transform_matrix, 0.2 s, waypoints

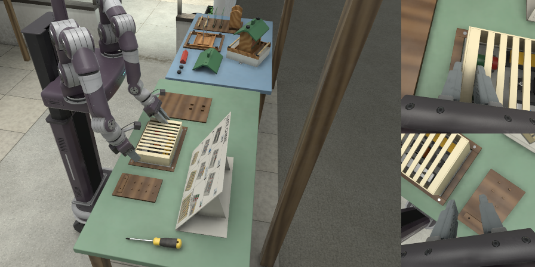R 325 -338 144, 30 30 -91, 70 -71 0, 38. L 365 2 56, 62 0 -79, -1 -100 0, 24. Base. Camera 701 -1195 1074, -10 74 -66, 98 17 5
right matrix: 0.645 0.703 0.299 0.325 0.637 -0.711 0.298 -0.338 0.423 -0.002 -0.906 0.144; gripper: 0.038
left matrix: 0.787 -0.006 0.617 0.365 -0.004 -1.000 -0.005 0.002 0.617 0.001 -0.787 0.056; gripper: 0.024
base: 0.000 0.000 0.000

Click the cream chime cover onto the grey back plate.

right matrix: 0.645 0.703 0.299 0.325 0.637 -0.711 0.298 -0.338 0.422 -0.002 -0.906 0.144
left matrix: 0.787 -0.007 0.616 0.366 -0.005 -1.000 -0.006 0.002 0.616 0.001 -0.787 0.069
